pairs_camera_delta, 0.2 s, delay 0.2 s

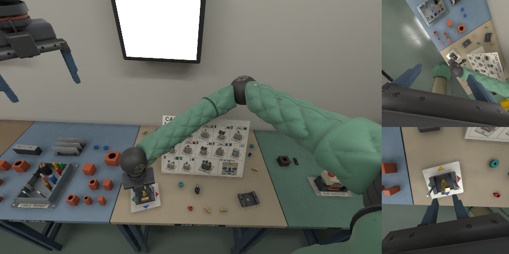R -199 261 713, -5 73 69, 97 -14 22, 34. L -320 -91 384, -5 73 68, 71 -46 54, 110. Base. Camera 1681, 5 -73 -69

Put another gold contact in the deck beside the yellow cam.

R: position x=-5 y=-49 z=+0 rotation rx=+0.2 ry=-1.9 rz=-1.8 | L: position x=+0 y=+0 z=+0 rotation rx=+0.0 ry=+0.0 rz=+0.0 | base forward=+0 left=+0 turn_left=+0.0
